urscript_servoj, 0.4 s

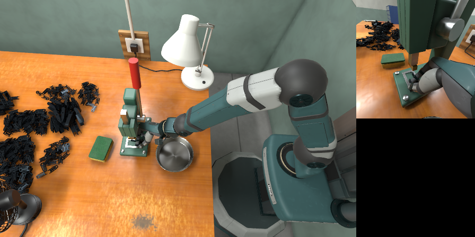R joints 9 30 118 -15 51, 646 -54 39, 40 41 -82, 68 -73 -4, 0, tips 16 37 125, 16 57 126, 6 44 68. Torso joints 476. Camera 516 252 804, -2 -49 -87, -100 -4 5
servoj([0.1527, 0.5221, 2.0584, -0.2692, 0.8903])
rq_move(255)
set_thumb([0.016, 0.037, 0.125])
set_index([0.016, 0.057, 0.126])
set_middle([0.006, 0.044, 0.068])
set_torso([0.476])

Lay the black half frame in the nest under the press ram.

rq_move(240)
set_thumb([0.015, 0.032, 0.124])
set_index([0.016, 0.061, 0.125])
set_middle([0.006, 0.043, 0.072])
